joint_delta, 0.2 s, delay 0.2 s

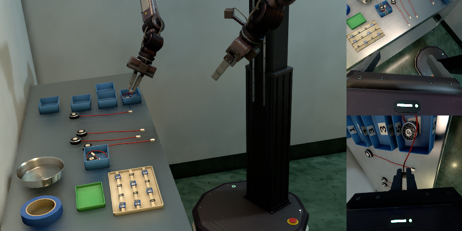R joints 29 68 -97 107 16 -42 17, 374 -291 83, 57 -4 -82, -74 41 -53, 9. L joints 65 97 -86 120 -43 19 -131, 393 299 315, 26 -56 -79, -91 -42 1, 110. Torso joints 933. Base. Camera 1286 1303 792, -52 -75 -42, -80 59 -7

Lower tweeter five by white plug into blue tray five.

R491524596466387521845491 L499500499500502499499500 T501 B500500500
